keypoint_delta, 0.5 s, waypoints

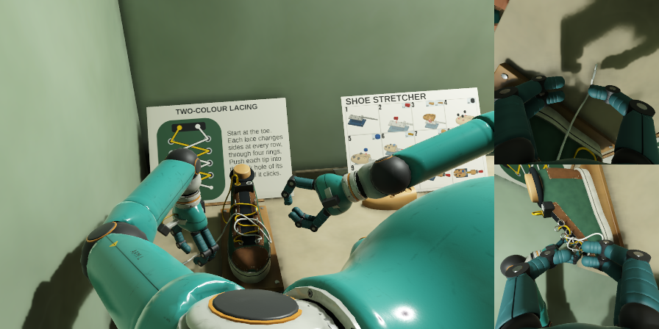R 68 474 748, -79 50 35, 45 87 -21, 13, tips 0 -16 130, 12 15 130, -12 14 130. L -150 583 729, 0 100 0, -73 0 68, 31, tips 0 25 130, 12 -24 130, -12 -24 131. Base. Camera 613, -2 44 90, 100 5 0

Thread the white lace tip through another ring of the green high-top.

R500500500498496501502504499t500500500i500499500m500500500 L485510519486501486516501518t500500500i500500500m500500500 B500500500
